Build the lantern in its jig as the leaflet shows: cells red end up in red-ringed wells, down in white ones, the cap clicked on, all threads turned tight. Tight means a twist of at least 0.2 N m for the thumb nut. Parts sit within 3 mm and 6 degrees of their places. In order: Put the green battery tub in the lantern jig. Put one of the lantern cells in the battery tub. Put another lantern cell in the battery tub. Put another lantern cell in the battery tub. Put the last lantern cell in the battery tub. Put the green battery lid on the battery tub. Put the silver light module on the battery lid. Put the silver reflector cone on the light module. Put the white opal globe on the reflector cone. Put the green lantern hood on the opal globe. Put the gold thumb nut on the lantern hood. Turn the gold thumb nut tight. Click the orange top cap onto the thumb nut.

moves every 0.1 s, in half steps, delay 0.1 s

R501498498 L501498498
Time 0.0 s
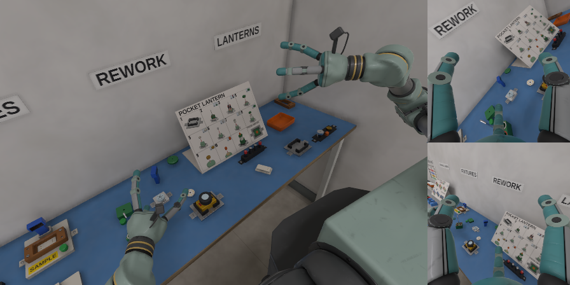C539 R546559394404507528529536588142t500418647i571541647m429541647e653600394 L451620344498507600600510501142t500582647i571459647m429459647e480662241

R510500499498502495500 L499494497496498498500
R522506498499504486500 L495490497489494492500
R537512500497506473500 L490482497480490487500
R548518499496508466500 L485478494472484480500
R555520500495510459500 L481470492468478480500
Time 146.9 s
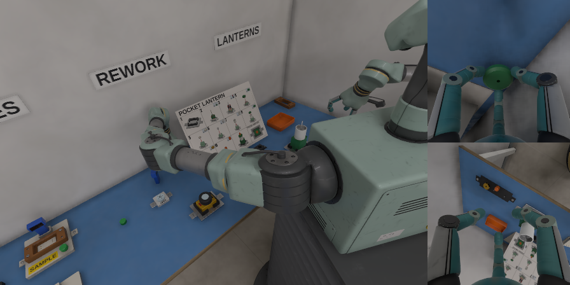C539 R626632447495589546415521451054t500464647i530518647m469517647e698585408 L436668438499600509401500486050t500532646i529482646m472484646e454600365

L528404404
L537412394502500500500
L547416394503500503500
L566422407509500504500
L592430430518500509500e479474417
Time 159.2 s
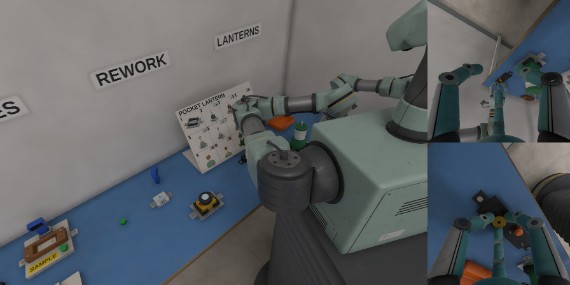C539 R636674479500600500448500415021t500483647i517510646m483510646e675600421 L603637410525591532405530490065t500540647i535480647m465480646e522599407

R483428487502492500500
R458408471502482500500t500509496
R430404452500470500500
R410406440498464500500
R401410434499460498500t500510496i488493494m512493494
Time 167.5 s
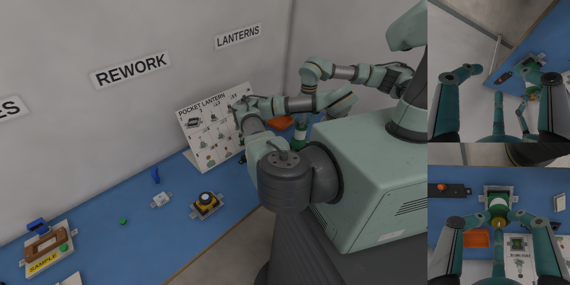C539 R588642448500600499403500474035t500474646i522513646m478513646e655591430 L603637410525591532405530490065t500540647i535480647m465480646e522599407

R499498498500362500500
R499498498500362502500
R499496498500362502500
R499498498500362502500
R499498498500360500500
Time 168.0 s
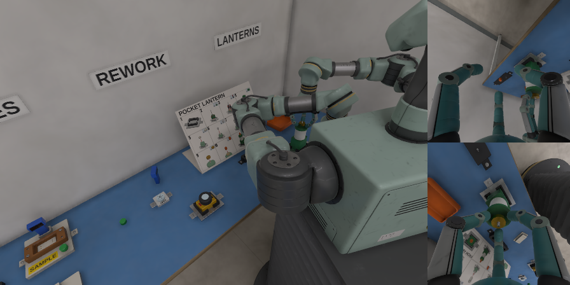C539 R588642448500600499469499405035t500474646i522513646m478513646e655583430 L603637410525591532405530490065t500540647i535480647m465480646e522599407

R499498498500360500500
R499496498500360500500
R499496498500362502500
R499496498500362502500
R499498498500362502500
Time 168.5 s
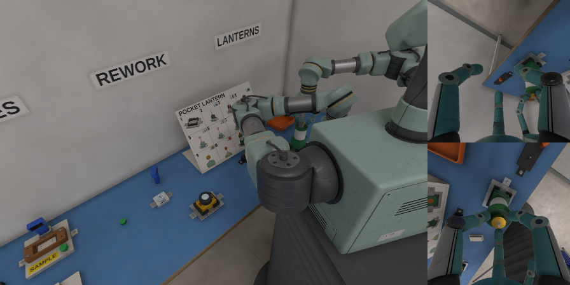C539 R588642449500600499564499423035t500474646i522513646m478513646e655577430 L603637410525591532405530490065t500540647i535480647m465480646e522599407

R499498496500362500500
R499498498500362500500
R497496497500360500500
R499496498500360502500
R499498498500360502500
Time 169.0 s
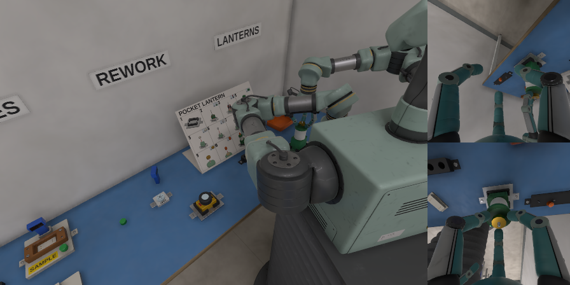C539 R588642448501600499599499513035t500474646i522513646m478513646e654571429 L603637410525591532405530490065t500540647i535480647m465480646e522599407

R499498498500362502500
R499498498500362500500
R499496498500362500500
R499496498500360500500
R499498498500360500500
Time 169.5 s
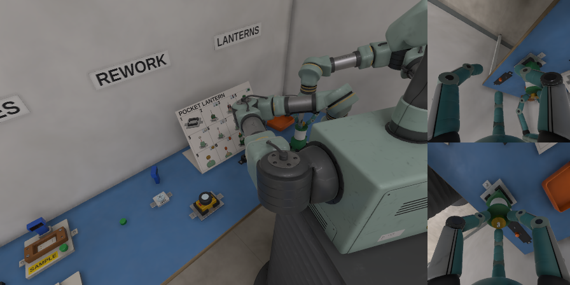C539 R588642449500600499543500590035t500474646i522513646m478513646e653567429 L603637410525591532405530490065t500540647i535480647m465480646e522599407

R499498498500360502500
R499498498500362502500
R499498498500386500500
R499496498500428500500
hold
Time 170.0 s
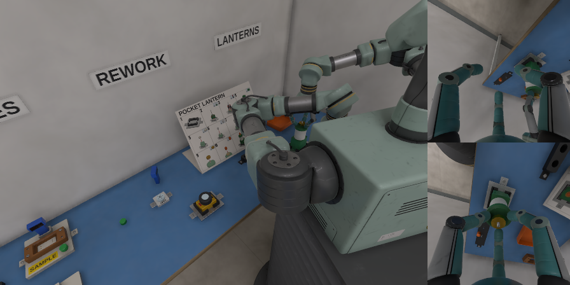C539 R588642449500600500452500588035t500474646i522513646m478513646e652564428 L603637410525591532405530490065t500540647i535480647m465480646e522599407

hold
hold
hold
Rt500504500i497498500m503498500
R499498496i496498500m504498500
Rt500504500i496498500
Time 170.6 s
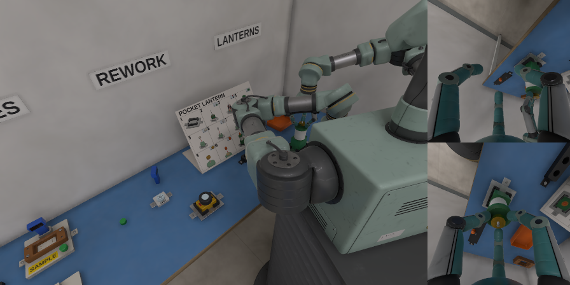C539 R588642449500600499445501584030t500477646i520512646m480512646e652563428 L603637410525591532405530490065t500540647i535480647m465480646e522599407

Rt500504500i496498500m504498500
Rt500504500i496498500m504498500
Rt500504500i496497500m504498500
Rt500499500i496497500m499500500
Rt500503499i497498498m504497498
Rt500509496i490494494m512493494
Rt500512495i487493493m515492493
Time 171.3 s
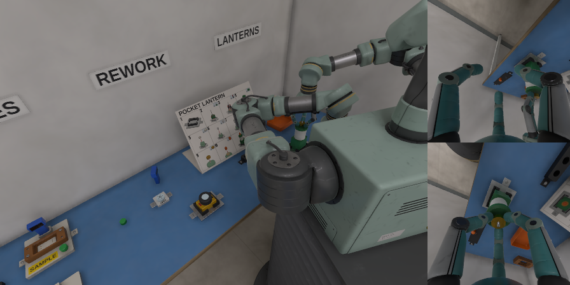C539 R588642448500600499445501584023t500480647i516509647m482510647e652563428 L603637410525591532405530490065t500540647i535480647m465480646e522599407

R500496498500506500500m514492493
R499496498500544500500
R499496498500586500500
R499496498500618498500
R499498498500632498500
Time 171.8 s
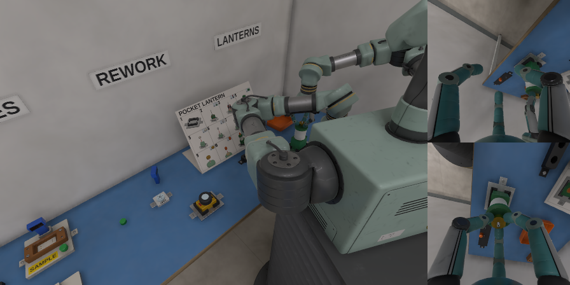C539 R588642449500600499480501598021t500482646i515509646m484510646e653565428 L603637410525591532405530490065t500540647i535480647m465480646e522599407

R499498498500636498500e503526505
R499498496502638500500t500512494i486492492m514490492
R499498496502638499500t500513494i484491491m516489491
R499498498502638499500t500515493i482490490m518488490
R499496498500636500500t500514493m518488489
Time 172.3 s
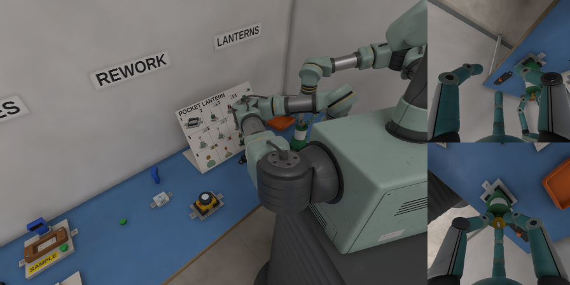C539 R588642448500600500564500577020t500482646i515509646m484510646e654568429 L603637410525591532405530490065t500540647i535480647m465480646e522599407

R499496498500636500500
R499496498500636500500i483490490
R499498498500638498500
R499498498500638498500
R499498496500638498500
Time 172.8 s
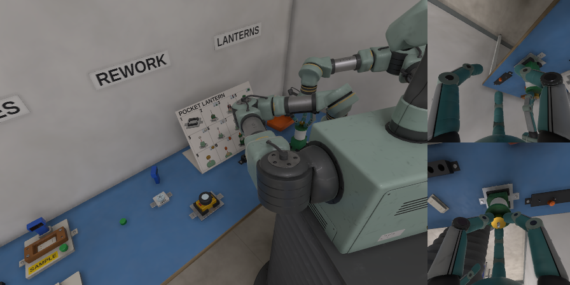C539 R588642449500600499599500489020t500482646i515509646m484510646e655572429 L603637410525591532405530490065t500540647i535480647m465480646e522599407

R499496496500638500500
R499498498502636500500
R499498498500636498500
R497496497500636498500
R499498498500638498500
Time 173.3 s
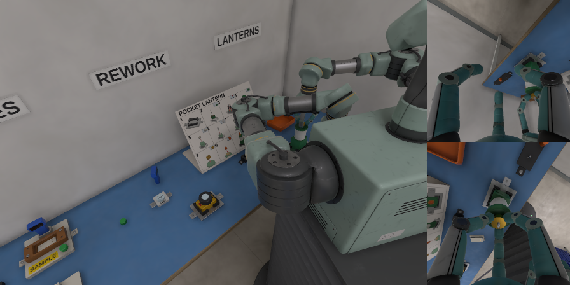C539 R588642448500600499546499411020t500482646i515509646m484510646e655577430 L603637410525591532405530490065t500540647i535480647m465480646e522599407

R499498498500638500500m517487489
R499498498500638500500
R499496498500638500500e498538501 Le496504499
R499498498500638498500
R499498498500636498500
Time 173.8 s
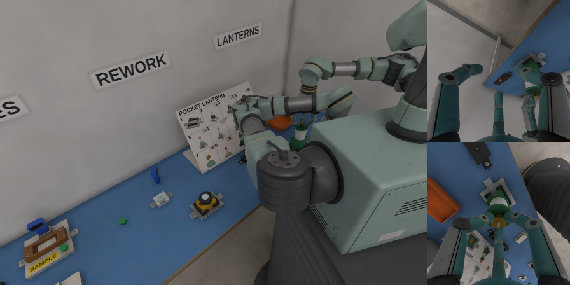C539 R588642449500600499451499413020t500482646i515509646m484509646e656583430 L603637410525591532405530490065t500540647i535480647m465480646e522599407

R499498498500636498500
R499498498500636498500
R499498498500638498500
R499498498500638500500
R499498498502638500500
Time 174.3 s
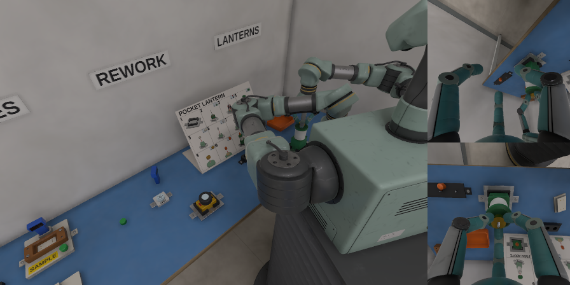C539 R588642449500600499400500493020t500482646i515509646m484509646e655590430 L603637410525591532405530490065t500540647i535480647m465480646e522599407

R499498498502630500500
R499498498500592498500
R499498498500550500500
Rt500512494i485491492m514490492
Rt500510496i488493494m511492494
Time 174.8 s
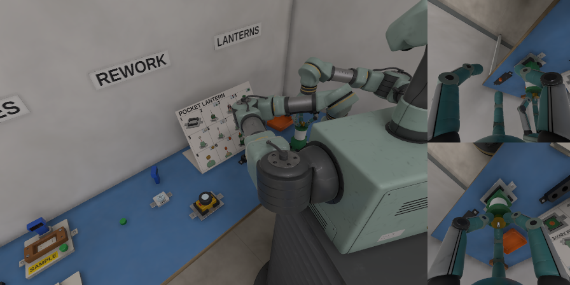C539 R588642449500600500420500559020t500482646i515509646m484509646e654596429 L603637410525591532405530490065t500540647i535480647m465480646e522599407

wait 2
Rt500505498i494496497m506496497
Rt500501500i499500500m501500500
Rt500499500i501501500m499501500
R499498496t500497500i502501500m498501500
Rt500496500i503502500m497501500
Rt500495500i505503500m496502500
Rm496502500
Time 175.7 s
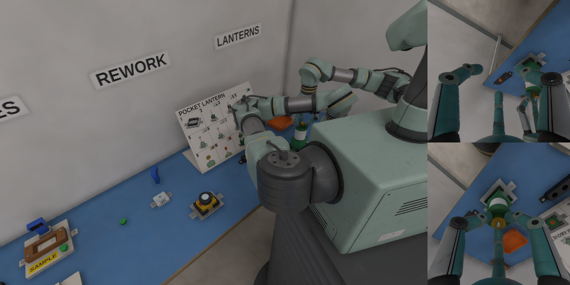C539 R588643448500600500420500560027t500477647i518511646m481511646e654596429 L603637410525591532405530490065t500540647i535480647m465480646e522599407

Rm496502500
Rm498501500
hold
R499496498500476500500
R499496498500434500500
R499496498500396500500
